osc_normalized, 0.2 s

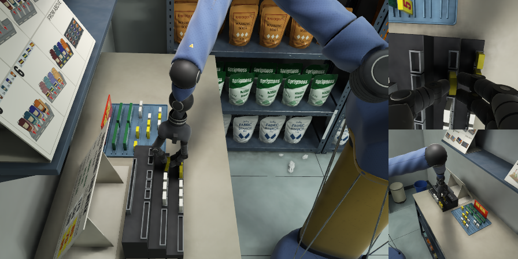R 229 -801 129, 12 -12 -99, -34 93 -15, 7, tips 0 -16 176, 15 14 178, -15 14 178. Base. Camera 947 -507 1037, -69 -20 -70, -32 95 5

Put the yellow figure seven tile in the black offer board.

[0.029, -0.026, -0.026, 0.091, 0.093, -0.002, 1.00, 0.000, 0.000, 0.000, 0.000, 0.000, 0.000, 0.000, 0.000, 0.000, 0.000, 0.000, 0.000]
